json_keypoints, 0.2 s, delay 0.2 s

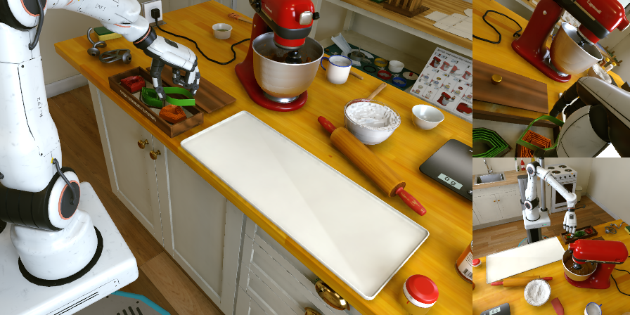R 515 294 1002, 0 -1 -100, 95 -30 1, 44, tips 21 22 176, 21 111 178, 9 63 91, -15 60 81, -31 59 74. Base. Camera 39 -600 1649, 47 58 -67, 81 -58 6
{"arm": {"points": [514.0, 295.8, 1122.4, 483.9, 304.1, 1002.1, 545.1, 284.8, 1002.6], "thumb": [21.5, 21.5, 176.5], "index": [21.3, 111.0, 178.0], "middle": [9.1, 63.0, 91.3], "ring": [-14.6, 59.7, 81.4], "little": [-30.8, 59.0, 73.9]}, "base": [0.0, 0.0, 0.000]}

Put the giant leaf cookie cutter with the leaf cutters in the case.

{"arm": {"points": [485.2, 391.1, 1107.4, 464.0, 403.2, 987.4, 505.0, 376.1, 987.5], "thumb": [21.4, 28.0, 176.6], "index": [21.3, 104.6, 178.0], "middle": [9.1, 62.5, 92.1], "ring": [-14.7, 59.3, 81.7], "little": [-30.0, 58.5, 74.4]}, "base": [-0.1, -0.1, 0.000]}
